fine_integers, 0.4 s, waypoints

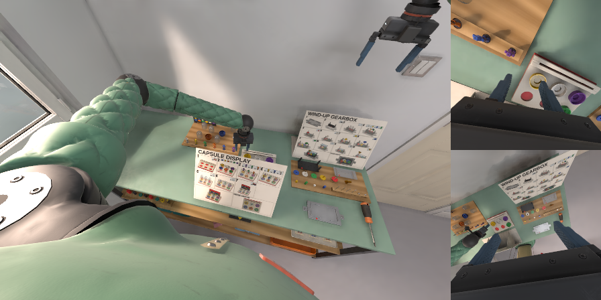R 851 -254 594, 0 0 -100, 0 -100 0, 110. L 714 156 92, 0 0 -100, 37 -93 0, 57. Base. Head 22 52. Camera 137 27 838, 56 23 -79, 37 -93 0
85094,-25416,59383,31414,-11,-14,11000,71368,15559,9158,30823,5949,22,5686,0,0,0,3840,9062

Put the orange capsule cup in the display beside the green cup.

85087,-25299,59397,31406,-10,-5,11000,75063,30140,9702,30184,8514,-35,5686,2,7,2,3839,9060
